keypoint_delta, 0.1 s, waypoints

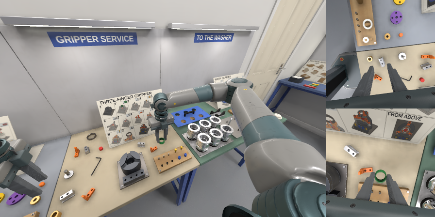R -9 518 433, 0 100 0, 91 0 41, 36. L -431 433 161, 0 100 1, -44 -1 90, 40. Base. Camera 592, 0 57 82, 100 0 0

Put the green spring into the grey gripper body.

R444471452502499499494500495 L499500500502501501502501501 B500500500
